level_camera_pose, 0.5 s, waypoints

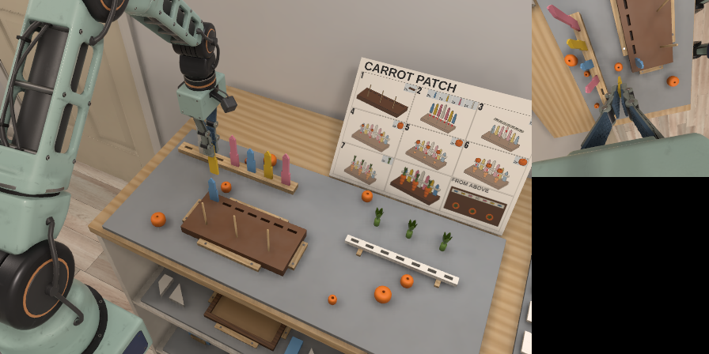R -150 767 807, 0 100 0, -46 0 -89, 5. Base. Camera 912, -2 73 68, 100 3 0
R462692452500600500454500411005 B500500500

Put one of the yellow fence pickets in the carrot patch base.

R471692433500600499454499411000
